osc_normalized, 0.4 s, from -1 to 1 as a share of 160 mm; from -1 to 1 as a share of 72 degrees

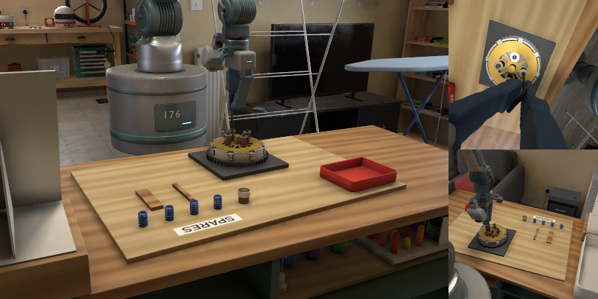R 456 44 161, 1 0 -100, -100 -2 -1, 4. Base. Camera 1462 -563 431, -82 47 -32, 49 87 1

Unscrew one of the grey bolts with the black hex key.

[-0.042, -0.039, 0.000, -0.001, 0.004, 0.691, 1.00, 0.000, 0.000, 0.000]
